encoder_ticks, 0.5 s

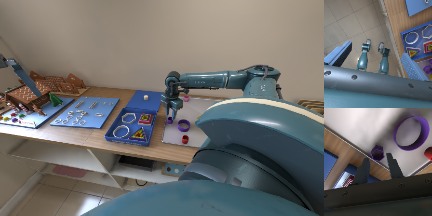R joints 81 86 -89 116 -94 83 -56, 357 -404 62, 0 0 -100, -100 7 0, 38. L joints 123 12 -104 64 -58 98 -129, 511 57 323, 0 0 -100, 0 -100 0, 110. Torso joints 391. Base. Head -46 40. Camera 89 -61 478, 53 -55 -64, -72 -70 0
2969,3030,1030,3370,978,2987,1412,38,3444,2185,864,2781,1383,3165,577,110,391,0,0,2048,1527,2504

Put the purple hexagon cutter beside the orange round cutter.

2956,3027,1023,3363,970,2971,1394,38,3444,2185,864,2781,1383,3165,577,110,391,0,0,2048,1527,2504
